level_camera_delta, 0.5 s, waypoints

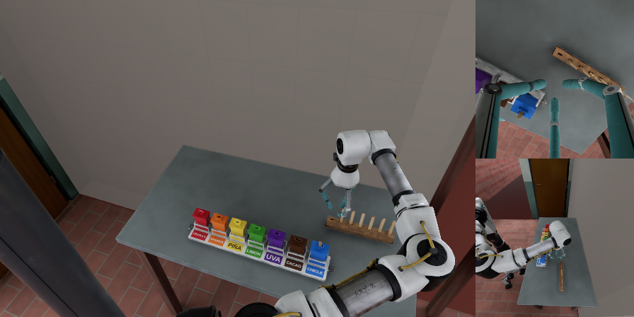R 263 959 704, -2 100 -2, 93 1 -37, 30, tips 0 -23 200, 18 10 200, -18 10 200. Base. Camera 1131, -6 70 71, 100 8 0

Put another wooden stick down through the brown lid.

R530546539501500498499t500501500i499499500m500500500 B500500500
